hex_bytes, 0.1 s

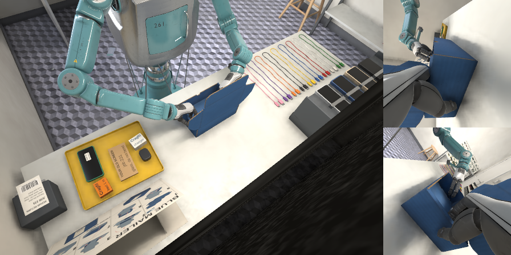R 40 839 509, 30 95 -9, 78 -20 59, 4, tips 14 35 124, 20 53 126, 4 55 125. L 225 863 634, 22 78 -58, 80 19 57, 5, tips 14 -35 124, 21 -54 125, 3 -56 127. Base. Camera 890, 5 87 50, 100 -6 0

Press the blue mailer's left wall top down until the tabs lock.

800800800800800800FFF80080080080080080080080080081080681B800800800FFF8008008008057F3806800800800800800800
